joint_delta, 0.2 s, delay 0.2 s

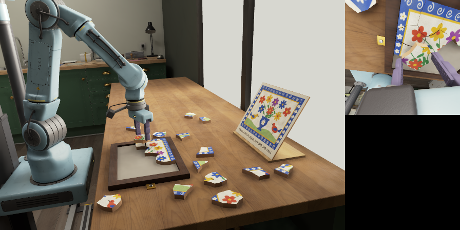R joints 28 9 17 130 -16 48 -45, 392 -74 69, 0 0 -100, 41 -91 0, 56. Torso joints 375. Base. Camera 358 -933 397, 18 94 -30, 98 -20 -5

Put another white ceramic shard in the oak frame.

R499546422434504520857491
